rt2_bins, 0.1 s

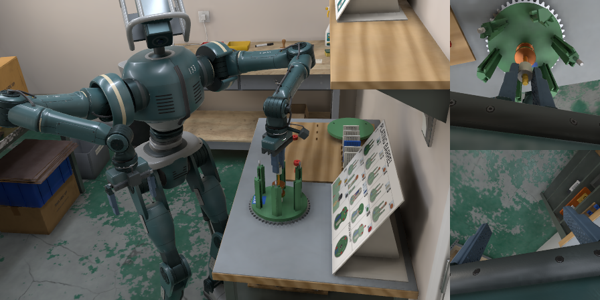R 314 -309 170, 0 0 -100, 0 100 0, 110. L 461 123 154, 1 1 -100, 26 -97 0, 21. Base. Camera 1310 -680 905, -71 50 -50, 62 78 -8

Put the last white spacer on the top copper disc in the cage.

0 128 128 128 128 128 128 0 128 128 119 128 128 128 254 128 128 128
